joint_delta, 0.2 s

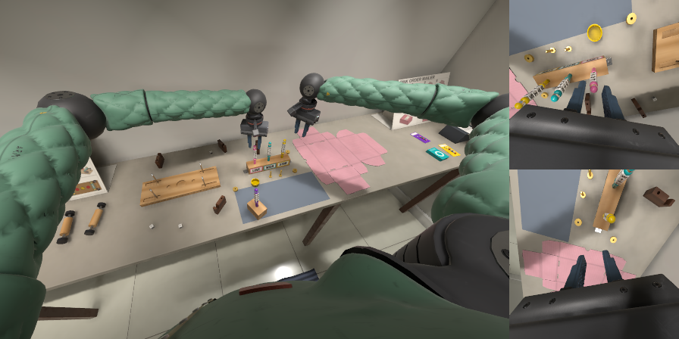R joints 84 70 -90 113 -95 86 104, 689 -425 206, 0 0 -100, 87 49 0, 31. L joints 88 9 -98 93 87 -81 -123, 703 -207 171, 0 0 -100, 47 88 0, 31. Torso joints 716. Base. Head -17 49. Camera 139 -30 691, 62 -19 -76, -30 -95 0

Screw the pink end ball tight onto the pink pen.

R501500500501500501500500 L518509507514517491459500 B500500500 E500500
